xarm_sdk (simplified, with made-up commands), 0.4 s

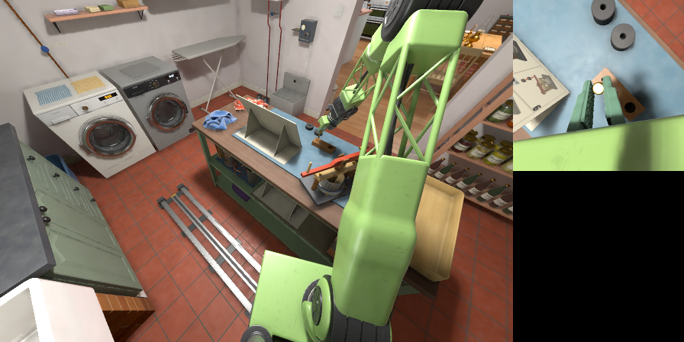R 923 45 121, 38 22 -90, 50 -86 0, 16. Base. Camera 14 213 766, 61 15 -78, 24 -97 0
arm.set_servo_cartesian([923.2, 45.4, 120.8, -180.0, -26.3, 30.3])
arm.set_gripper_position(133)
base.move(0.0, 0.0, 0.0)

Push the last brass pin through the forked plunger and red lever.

arm.set_servo_cartesian([905.8, 45.2, 128.8, -180.4, -19.4, 31.0])
arm.set_gripper_position(71)
base.move(0.1, 0.1, 0.0)
